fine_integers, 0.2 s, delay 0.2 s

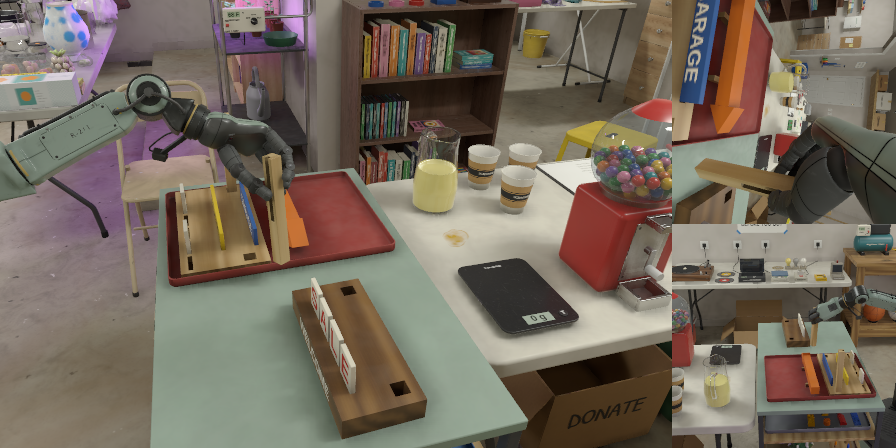R 461 -429 205, -27 -75 -61, 95 -31 -3, 17, tips 20 36 149, 27 72 151, 5 72 150, -17 66 145. Base. Camera -287 -861 650, 79 33 -52, 39 -92 1
46074,-42912,20506,19650,14514,-10035,1748,1970,3553,14878,2698,7217,15085,488,7204,14974,-1657,6551,14549,0,0,0

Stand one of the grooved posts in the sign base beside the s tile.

45166,-46838,20836,16745,16826,-8924,255,2077,5457,14307,2648,5784,14607,519,6812,14738,-1633,6398,14493,-4,2,0
